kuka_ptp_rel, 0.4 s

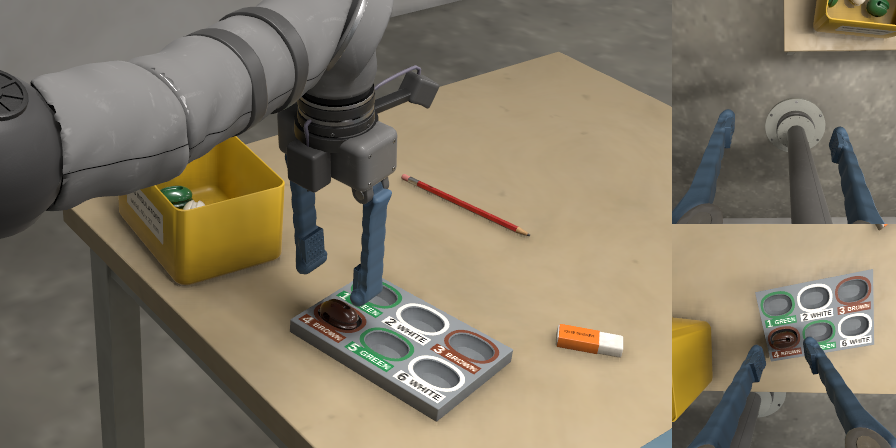R joints 76 10 -73 42 100 -100 40, 726 -128 873, 10 3 -99, 35 -94 0, 52. L joints 77 45 -74 117 129 -125 114, 457 181 969, 0 0 -100, 0 -100 0, 124. Camera 304 -854 1456, 42 73 -54, 89 -46 7

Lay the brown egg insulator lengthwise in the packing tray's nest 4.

R: PTP_REL {A1 2.80, A2 1.19, A3 0.56, A4 2.74, A5 3.72, A6 -5.03, A7 3.75}
